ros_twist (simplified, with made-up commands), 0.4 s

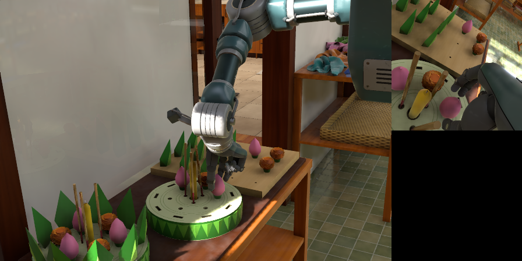R 416 17 103, 17 0 -99, 0 -100 0, 45, tips 14 17 124, 23 77 126, 6 77 125, -10 40 63, -22 40 57. Base. Camera -67 937 601, 47 -81 -34, -87 -49 -4

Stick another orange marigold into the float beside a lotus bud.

twist: {linear: {x: -0.019, y: -0.147, z: 0.112}, angular: {x: 0.00, y: 0.00, z: -0.31}}
gripper: {position: 0.047}
thumb: {thumb_x: 0.000, thumb_y: 0.000, thumb_z: 0.000}
index: {index_x: 0.000, index_y: 0.000, index_z: 0.000}
middle: {middle_x: 0.000, middle_y: 0.000, middle_z: 0.000}
ring: {ring_x: 0.000, ring_y: 0.002, ring_z: 0.002}
little: {little_x: 0.002, little_y: 0.000, little_z: 0.005}
cmd_vel: {linear: {x: 0.000, y: 0.000}, angular: {z: 0.000}}
